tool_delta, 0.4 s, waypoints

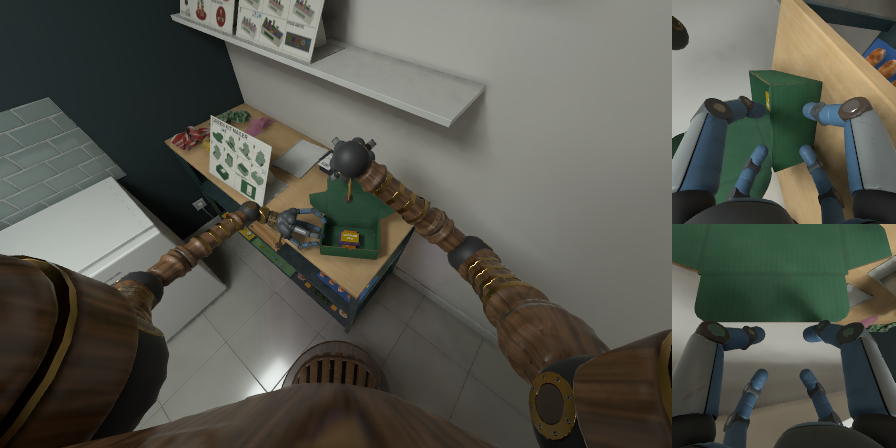R 58 512 619, 8 65 76, -66 -54 53, 80, tips 0 -50 179, 50 0 179, 0 50 179, -50 0 179. L -72 793 509, 92 37 -10, -34 65 -68, 80, tips 0 50 179, 50 0 179, 0 -50 179, -50 0 179. Base. Head 5 55. Camera 861, 0 82 57, 100 0 0

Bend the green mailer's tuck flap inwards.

R504495504500500500499t500500499i500500500m500500500r500500500 L493506505500500501501t500500500i500500500m500499500r499500500 B500500500
